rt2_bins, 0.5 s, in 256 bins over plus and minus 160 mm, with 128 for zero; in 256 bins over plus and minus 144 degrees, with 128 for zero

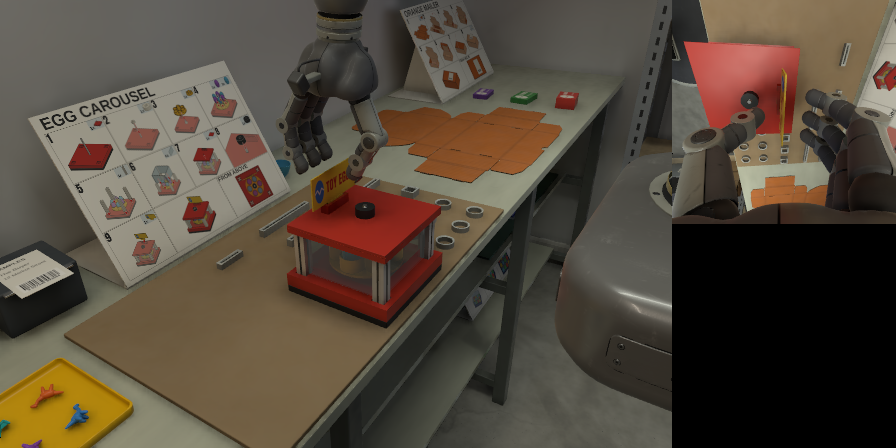R 552 -99 1003, 10 0 -99, 99 1 10, 49, tips 0 -38 176, 30 35 178, 0 35 178, -30 35 178. Base. Camera 87 510 1314, 53 -70 -48, -81 -59 -4

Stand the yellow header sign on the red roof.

0 96 127 187 128 128 128 172 128 128 128 128 128 128 128 128 128 128 128 128 128 128 128
